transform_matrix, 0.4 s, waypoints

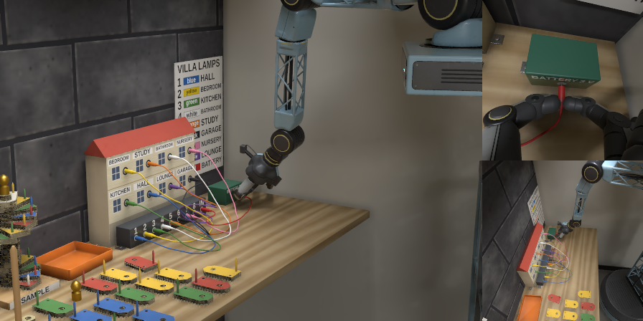R 642 -543 27, 55 -34 -76, -37 -92 14, 3, tips 0 -15 159, 30 126 155, 0 11 161, -30 124 158. Base. Camera 233 1792 709, 17 -96 -23, -98 -17 0
matrix: 0.744 -0.374 0.554 0.642 -0.209 -0.917 -0.339 -0.543 0.635 0.136 -0.761 0.027; gripper: 0.003; thumb: 0.000 -0.015 0.159; index: 0.030 0.126 0.155; middle: 0.000 0.011 0.161; ring: -0.030 0.124 0.158
base: 0.000 0.000 0.000

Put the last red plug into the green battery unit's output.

matrix: 0.741 -0.376 0.557 0.654 -0.209 -0.916 -0.341 -0.548 0.639 0.137 -0.757 0.028; gripper: 0.000; thumb: 0.000 0.002 0.147; index: 0.030 0.125 0.156; middle: 0.000 -0.017 0.141; ring: -0.030 0.126 0.156
